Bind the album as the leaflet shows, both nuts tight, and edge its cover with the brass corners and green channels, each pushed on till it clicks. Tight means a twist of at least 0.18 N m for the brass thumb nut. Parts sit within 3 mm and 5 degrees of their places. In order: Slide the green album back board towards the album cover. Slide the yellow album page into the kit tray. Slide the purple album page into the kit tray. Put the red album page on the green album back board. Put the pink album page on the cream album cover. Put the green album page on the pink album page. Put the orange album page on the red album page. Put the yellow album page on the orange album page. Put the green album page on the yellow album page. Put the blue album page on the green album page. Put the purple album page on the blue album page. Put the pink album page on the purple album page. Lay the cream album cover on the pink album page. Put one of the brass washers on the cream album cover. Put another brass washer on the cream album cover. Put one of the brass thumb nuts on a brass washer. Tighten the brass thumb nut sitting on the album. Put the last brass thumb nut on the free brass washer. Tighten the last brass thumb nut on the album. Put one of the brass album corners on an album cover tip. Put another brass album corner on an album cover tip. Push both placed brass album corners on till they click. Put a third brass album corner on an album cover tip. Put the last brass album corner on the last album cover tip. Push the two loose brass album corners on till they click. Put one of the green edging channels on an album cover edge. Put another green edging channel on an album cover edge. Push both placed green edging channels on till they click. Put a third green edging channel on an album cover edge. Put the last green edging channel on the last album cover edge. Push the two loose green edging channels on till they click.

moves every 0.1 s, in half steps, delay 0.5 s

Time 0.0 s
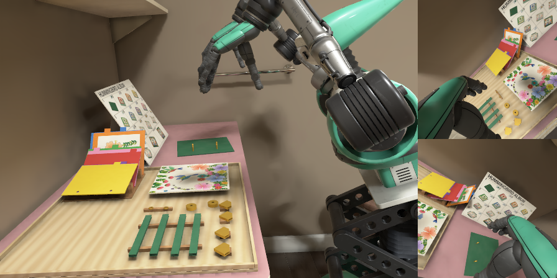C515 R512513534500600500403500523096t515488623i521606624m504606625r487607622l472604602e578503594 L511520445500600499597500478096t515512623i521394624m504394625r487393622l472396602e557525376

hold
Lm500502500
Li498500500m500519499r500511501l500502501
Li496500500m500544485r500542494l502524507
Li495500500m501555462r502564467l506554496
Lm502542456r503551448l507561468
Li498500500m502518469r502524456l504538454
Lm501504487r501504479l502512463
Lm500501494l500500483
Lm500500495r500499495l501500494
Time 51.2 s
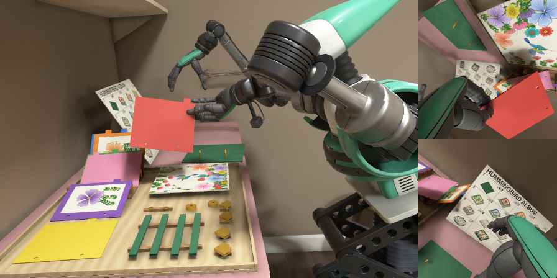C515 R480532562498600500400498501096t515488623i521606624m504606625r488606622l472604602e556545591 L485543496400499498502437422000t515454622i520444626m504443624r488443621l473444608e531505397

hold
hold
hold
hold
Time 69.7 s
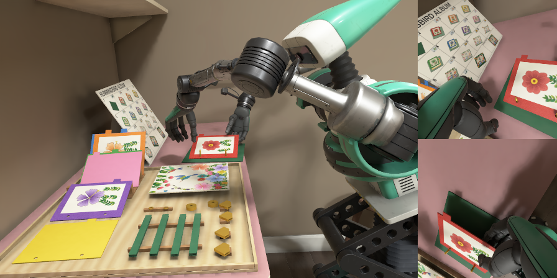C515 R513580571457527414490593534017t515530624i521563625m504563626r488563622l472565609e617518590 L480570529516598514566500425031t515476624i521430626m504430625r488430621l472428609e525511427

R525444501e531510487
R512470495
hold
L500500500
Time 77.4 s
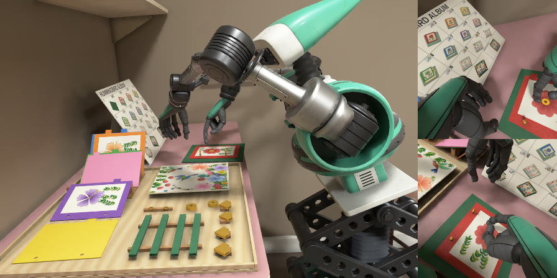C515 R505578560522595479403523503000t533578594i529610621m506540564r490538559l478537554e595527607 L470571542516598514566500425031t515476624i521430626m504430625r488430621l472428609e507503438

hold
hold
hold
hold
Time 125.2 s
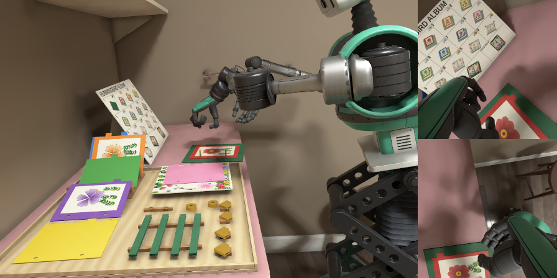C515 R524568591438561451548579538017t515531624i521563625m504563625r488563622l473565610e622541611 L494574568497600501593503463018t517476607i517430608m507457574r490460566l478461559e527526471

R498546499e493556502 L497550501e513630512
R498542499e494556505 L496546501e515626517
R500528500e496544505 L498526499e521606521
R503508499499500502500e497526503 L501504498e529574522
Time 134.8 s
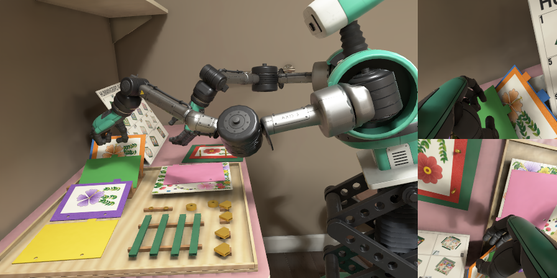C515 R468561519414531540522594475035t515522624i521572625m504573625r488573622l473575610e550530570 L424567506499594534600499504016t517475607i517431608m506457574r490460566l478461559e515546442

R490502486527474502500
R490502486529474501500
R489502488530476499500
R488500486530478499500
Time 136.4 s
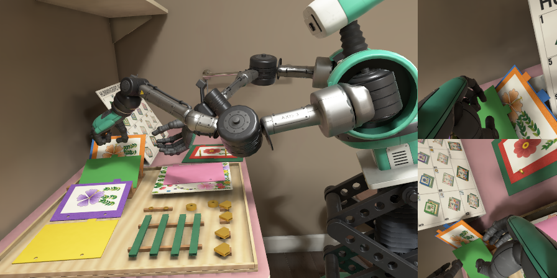C515 R458562506402519490507574567035t515522624i521572625m504573625r488573622l473575610e547521560 L423567506499594534600499504016t517475607i517431608m506457574r490460566l478461559e515546442

hold
R500500500
L501504504
L495526523501500498500
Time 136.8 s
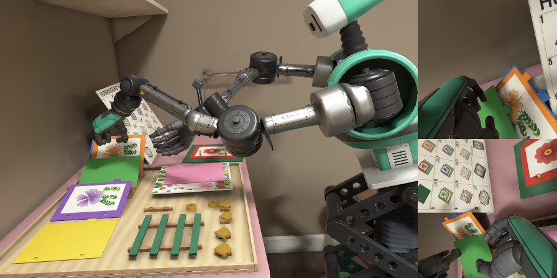C515 R456562503404521481498562579035t515522624i521572625m504573625r488573622l473575610e547520558 L423567506499594534600499504016t517475607i517431608m506457574r490460566l478461559e515546442

L488550544
L489558547
L494552534
L497536518
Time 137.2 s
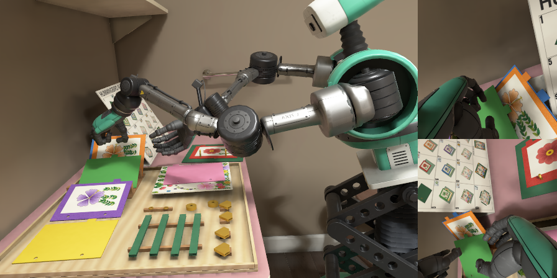C515 R456562503404521481498562579035t515522624i521572625m504573625r488573622l473575610e547520558 L424567506499594534600499504016t517475607i517431608m506457574r490460566l478461559e515546442

L499520510
L499508504
hold
hold
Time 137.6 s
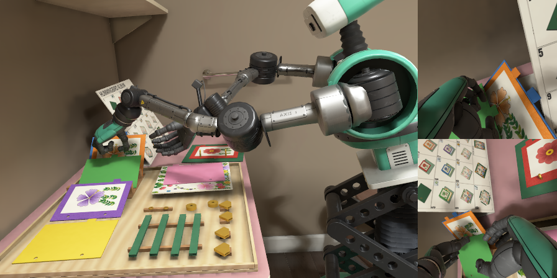C515 R456562503404521481498562578035t515522624i521572625m504573625r488573622l473575610e547520558 L422579515501594534600498503016t517475607i517431608m506457574r490460566l478461559e517546451

L502500501t500498500i500503500
Lt501496500i501506500
hold
Lt501496500i501506500
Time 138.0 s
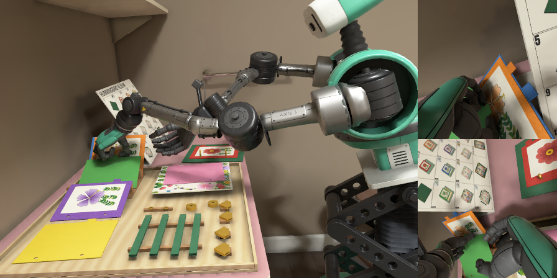C515 R456562503404521481498562578035t515522624i521572625m504573625r488573622l473575610e547520558 L422581516500594534600499503016t517475606i517431608m506457574r490460566l478461559e517546453

Li500506500
Li500506500
Lt500498500i501506499
Lt500497498i501505497
Lt501488494i503512492m501500498r500500498l501500498
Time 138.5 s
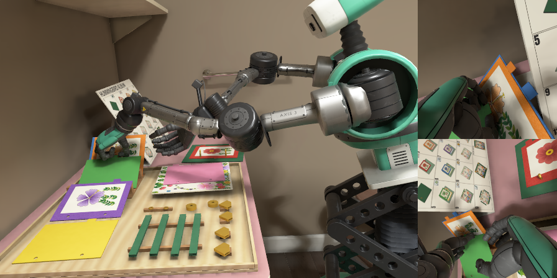C515 R456562503404521481498562578035t515522624i521572625m504573625r488573622l473575610e547520558 L422582516500594534600499503011t517472606i518436608m506457574r490460566l478461559e517546452

Lt502480489i504520486m501500497r500500497
Lt502480489i504520486l501500497
Lt502485491i502516489m500500497r500500497
Lt502486492i502515491m500500497r500500497l501500498
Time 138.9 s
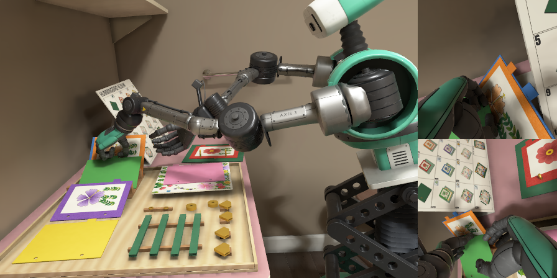C515 R456562503404521481498562579035t515522624i521572625m504573625r488573622l473575610e547520558 L422581516500594534600499504007t518471607i518440609m506457574r490460566l478461559e517546452

Lt503484490i503516490m500500497l500500498
Lt503482488i503518488m500500497r500500497l500500498
Lt503480487i502520486m500500497l500500498
L500498500t503479486i503521485m500500497r500499497l500499498
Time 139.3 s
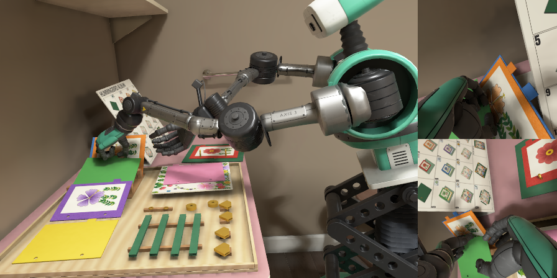C515 R456562503404521481498562579035t515522624i521572625m504573625r488573622l473575610e547520558 L422581516500594535600499503006t517469607i518440608m507457571r490460563l479460556e517546453

R494502500 L499488496508498500500i504521486m500500497l500499498
R487504500 L501476490518500502500t503480487i504520487l500499498
R486506498 L502468482527500502500t503484490i503516491m500499498r500499498l500499498
R488506498 L501464477531500501500t502489492i502512494m500499498
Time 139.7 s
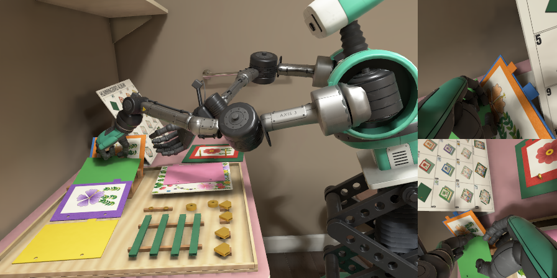C515 R456562503404521481498562579035t515522624i521572625m504573625r488573622l473575610e547520558 L422581516500594535600498503006t517469607i519440608m507457567r490460559l479460554e517546452

R488506498 L502464473533500502500t502487491i502513493l500499499
R486506498 L503466471533500502500t503485489i503515491m500499499r499498499
R486504498 L501468471531500501500t504483488i504517489
R486504498 L501468469531500501500t504481487i504519488
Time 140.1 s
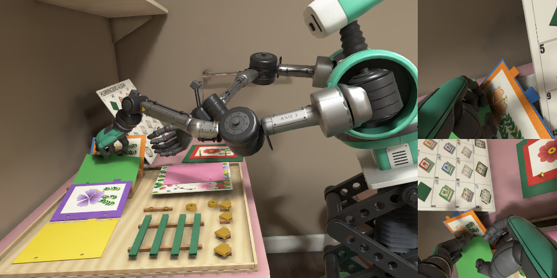C515 R454563503404521481498562579035t515522624i521572625m504573625r488573622l473575610e546521557 L422577515500589545600499503006t517469608i518440608m507456564r490459557l478459551e517550447

R488506498501500498500 L504470468533500502500t504479485i505521486
R488506498e498514493 L503472470530500503500
Re499512497 L500482479518500502500
R497500501 Lt504481486i505520487
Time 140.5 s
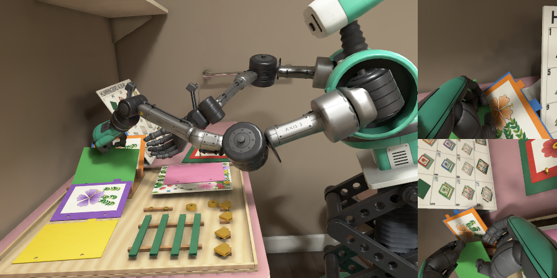C515 R451564503404521481498562579035t515522624i521572625m504573625r488573622l473575610e546522555 L422570511499576565600499503006t517469607i518440608m507455562r490457555l478458551e518556438

Lt503485490i503516491
Lt502490492i502512494m500499499r500499499l500499499
Lt502492493i502510495
Lt501494495i500508496m500500501r500499500l501500500
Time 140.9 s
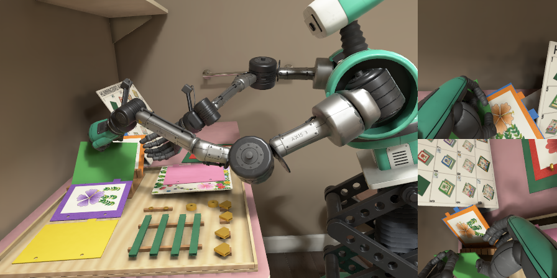C515 R448566502404522481499562579035t515522624i521572625m504573625r488573622l473575610e545524554 L422564505498562579600499503006t517468607i518440608m507455562r490457555l478458550e520561432

R487502496t500505500i500495500m500495500r500494500l500497500e499514491 Lt501498496i501505497m500501502r500501502l501501502
R463506491e496538474 Lt500500498i500504498m500502504r500502504l501502503
R451510489i500495500m500495500r500494500l500497500e496548461 Lm500501505r500502504l501502504
R452510491t501498501i500495500m500495500r500494500l500496500e498542460 Li501506497r500501504
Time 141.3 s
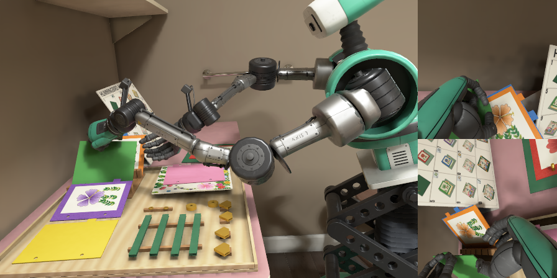C515 R448566503404522481499562579035t515522624i521572625m504573625r488573622l473575610e545524554 L422564505498562579600499503006t518468607i518439609m507454561r490456555l478457550e520561432

R463504497501500503500i500495500m500495500r500494500l500496500e500528466 Lt500499500i502510495m500500503l500501503
R477502499i500495500m500495500r500494500l500495500 Li503516493m500500502r500500502
R492500498i500494500m500495500r500494500l500495500 Lt500497500i501507497
Ri500495500m500495500r500494500l500494500 Lt499502502i499498502m500501504r500501503l501501503
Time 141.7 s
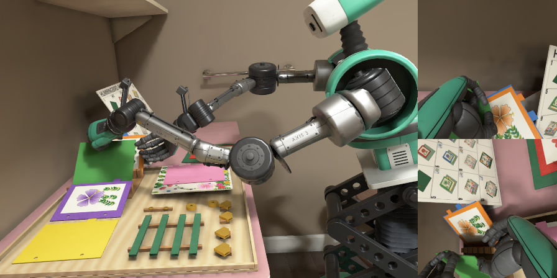C515 R442567501404522481499562579025t511527623i521567625m504568625r488568622l473572610e544531549 L422563505498561579600499503007t518468605i517436610m507456565r490458558l479459553e520561432

Ri500494500m500495500r500494499l500494500 Lt499498502i500502503m500501506r500501505l501501504
Ri500494500m500495500r500494499l500494500 Lt499498501
Ri500494500m500495500r500494500l500494500 Lt500496500i501505500
Ri500494500m500495500l500494499 Lt500496500
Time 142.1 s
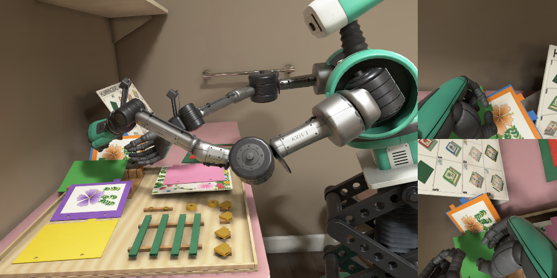C515 R437568501404522481498561579023t515523625i521561626m504562625r488560622l472567610e544534544 L422564505498562579600499503001t518467605i519446605m507456568r490459561l478460556e521561432

Rm500495500l500494499 Lt500496500
Rt501513498i499494498m500498499 Lt500496500
Rt500506500i499499500m500499500l500499500 Lt500496500
Rt500509500m500499500l500499500 Lt500495500
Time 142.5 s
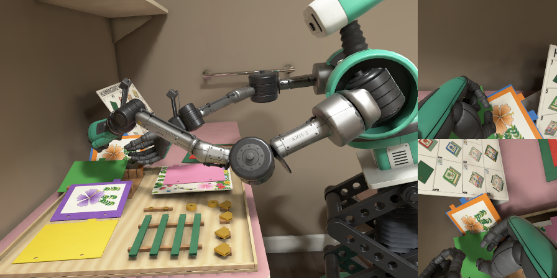C515 R437568501404522481498561579016t515523625i521554626m504556625r488553622l472559610e544534544 L422564505498562579600499503000t517465606i519448608m507457574r490460566l479461560e521561432

Rt500505500 L502498501t500498498i500503498m500500498r500500498l500500499
R500488500t500507500 L518478495m500500497r500500497l500500498
R500474500t500507500 L541452490t501498498m500500497r500500497l500500497
R502464501t500506500 L557432484m500500497r500500497
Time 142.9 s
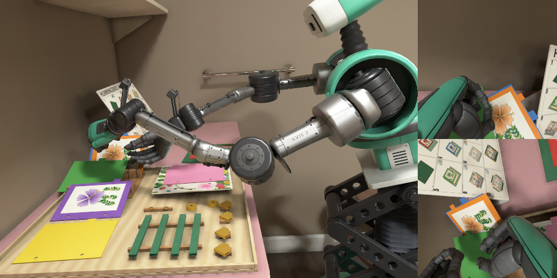C515 R437568501404522481498561579004t515531624i521548625m504552625r488551622l472553609e544534544 L422564505498562579600499503000t517461607i520449608m507457574r490460566l479461560e520561432

R503464499t500506500 L561430486m500500497l500499498
R500474500t501512496i500493498m500497499 L543450490r500499498
Rt503527487i499485493m501493496 L518478495m500499498l500499499
Rt503521490i499487494m501494497
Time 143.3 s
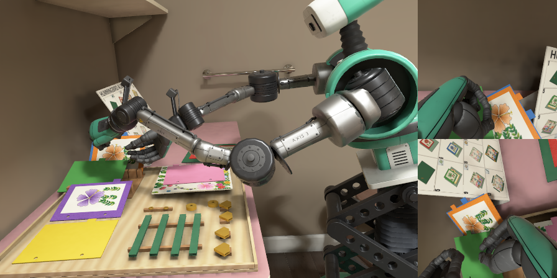C515 R437566501404522481498561579000t515537625i521551626m504551625r488551622l472553609e544533545 L426559504498561579600499503000t517461606i519449607m507457572r490460563l479461558e521562429

Rt502516493i498489495m500496498 Lt500498499i500502499
Rt501505498i499494498m500499500
Rt500499500i500498499m499500500 B502499502
Rt500499500 B508498505
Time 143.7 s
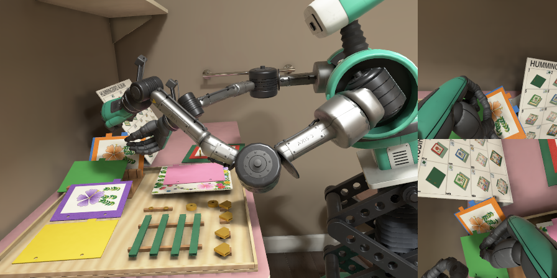C515 R438560501404522481498561579000t515543624i522551626m504549625r488551622l472553609e544531545 L434549502498561579600499504000t517460606i519449607m507457569r490459561l478460556e522563425

Lt500499499i500501499 B515496509
Rt500501499 L495504503 B521494513
Rm501500500 B525493516
B529492518
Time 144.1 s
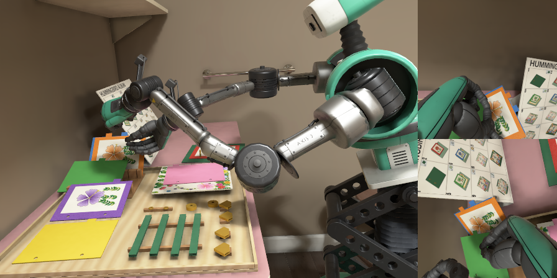C515 R437560500404521481498561579000t515543623i522552626m504549625r488551622l472553609e544531545 L434549502498561579600499504000t517460606i519449608m507456568r490459561l478460555e522562425

B530492519
B530492520
B529492518
B526492516
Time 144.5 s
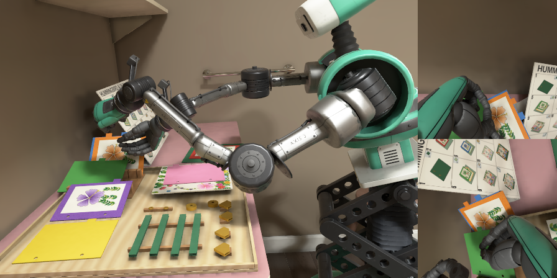C515 R431561499405522478496561579000t514542623i522551625m503549625r488551622l472553609e538531546 L427549500495561579600499507000t517461606i519449607m507456568r490459561l478460555e519562425

B520494513
Rt500502500 B514496509
B507498504
Ri499497500
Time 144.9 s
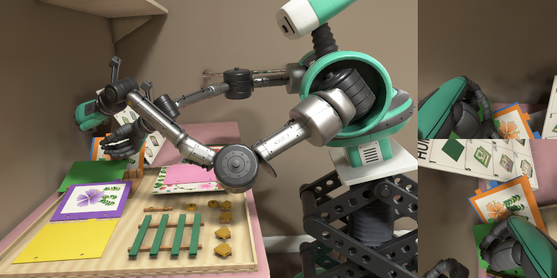C515 R417561494406522472491561578000t515542623i522551625m504549625r488551622l472553609e520531548 L414549495491561578599499513000t517461606i519449607m507456568r490459561l478460555e509562426

hold
Lt501498499
Rt501503500
hold
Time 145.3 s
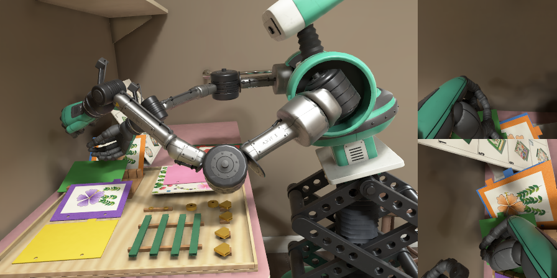C515 R411561492407522470489561578000t515542623i522551625m504549625r488551622l472553609e513531549 L408549493489561578599499515000t517461606i519449607m507456568r490459561l478460555e505562427

Rt501503499
Lt500498499
Rt500502499
hold
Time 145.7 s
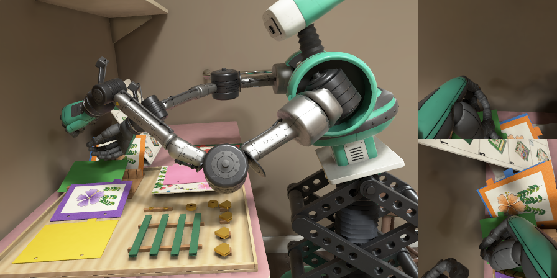C515 R412561492407522469489561578000t515541624i521551626m504549625r488551622l472553609e512531549 L408549493488561578599499515000t517461606i519449607m507456568r490459561l478460555e505562427

hold
Le500490485
L502498501e501474465
L502498501e500462454
Le501460456
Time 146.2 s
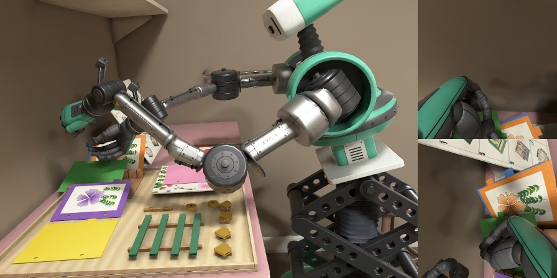C515 R412561492407522470489561578000t515542624i521551626m504550625r488551622l472553609e512531549 L408549493488561578599499515000t517461606i519449607m507456568r490459561l478460555e505562427

Le500458460
L500500500e501456463
Le502456467
L503500499501500498500e503454471
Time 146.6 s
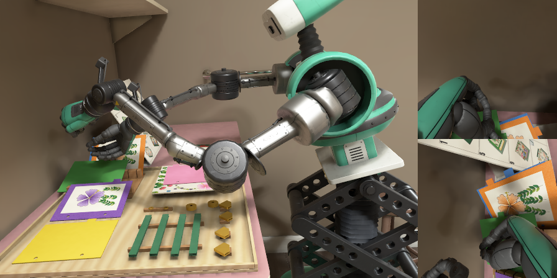C515 R412561492407522470489561578000t515542624i521551626m504550625r488551622l472553609e512531549 L408549493488562578599499516000t517461606i519449607m507456568r490459561l478460555e505560423

Le502462480
hold
hold
hold
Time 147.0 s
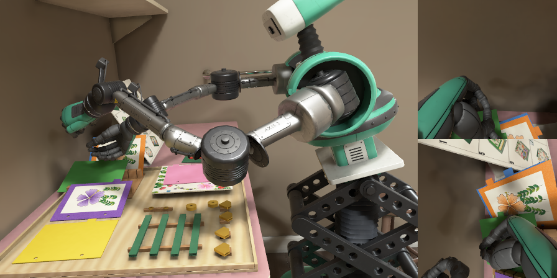C515 R412561492407522469489561578000t515542624i521551626m504550625r488551622l472553609e512531549 L408549493488562578599500516000t517461606i519449607m507456568r490459561l478460555e505549413

R523486507501500496500t500500499i500499499m500502500r499502500l500502501 L502490513485506500500t500499499i500500499m500500501
R548472513500502492500t500492501i500508501m500510501r499509500l498509501 L505482525471510499500t500506500i499493500m499500502r500500502l501500501
R559468519499502489500t500482501i501516501m500518501r500519500l499515501 L507472532463510499500t500512501i498485501r500500503l500500502
R559474519499502489500t501481501i500518501m500520501l500517500 L509474532463510499500t500514501i498483501m500500502l500500503
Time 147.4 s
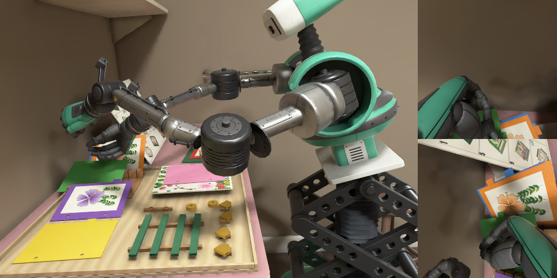C515 R412561492407522470489561578000t515542624i521551626m504550625r488551622l472553609e512531549 L408549493488562578599499516000t517461606i519449607m507456568r490459561l478460555e506544410

R560484517501502490500i500515499m500514500r501509499l502511500 L507488532463512499500m500500502r500500502l500500502
R562494515501502490500i499508499r500507500l501508499 L505510531463510499500t500504500i500496500m500500502r500500502
R562504517501502490500l501504499 L505544531465510497500i500499500m500501504l500501501e485482539
R561512519502502488500 L506576529467510498500r500501501e489498534
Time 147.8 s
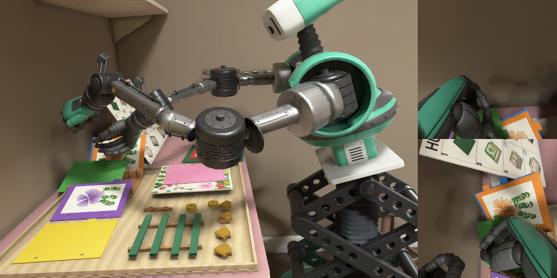C515 R420557494408526470492562578009t515534624i522558627m504559626r487559622l471561610e512528556 L409546497493574567599500510002t517466606i518442607m506456570r490459563l479460556e502539416

R560518517500502487500r500501500 L505596525469508499500r500501501e493514529
R554520515499502489500 L504598522475506499500l501500501e494522525
R534514511 L502564513485504500500
R513504504501500498500
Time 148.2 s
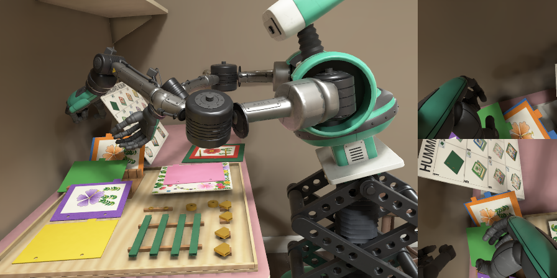C515 R433556498410533471498562579036t515521625i521572626m504572626r488572622l472574609e513526565 L411549502498589545600501502016t517475607i517431608m506456572r490459565l478460559e498533425

hold
hold
hold
hold
